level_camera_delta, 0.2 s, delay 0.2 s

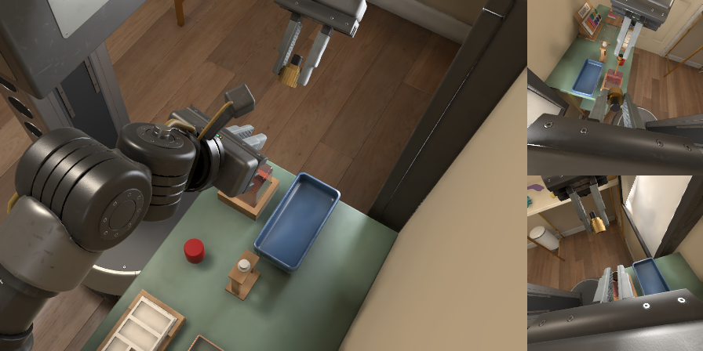R 12 566 354, 47 65 60, 79 0 -61, 10. L 67 558 460, -36 64 -68, -89 -1 46, 26. Camera 1597, 4 88 47, 100 -5 0

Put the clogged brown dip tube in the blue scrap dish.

R533490486477495516490 L500500500500500500490
